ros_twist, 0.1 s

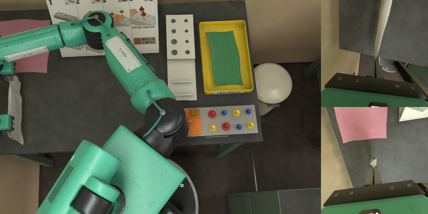R 671 -74 1039, 2 0 -100, -72 -69 -2, 2. L 537 69 1040, -1 0 -100, -73 -69 1, 3. Base. Camera -30 -80 2221, 16 -20 -97, -79 -62 0

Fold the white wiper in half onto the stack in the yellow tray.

right_twist: {linear: {x: -0.088, y: -0.049, z: 0.024}, angular: {x: -0.01, y: -0.03, z: 0.15}}
right_gripper: {position: 0.000}
left_twist: {linear: {x: -0.113, y: -0.075, z: 0.024}, angular: {x: 0.01, y: -0.01, z: 0.20}}
left_gripper: {position: 0.006}
cmd_vel: {linear: {x: 0.000, y: 0.000}, angular: {z: 0.00}}
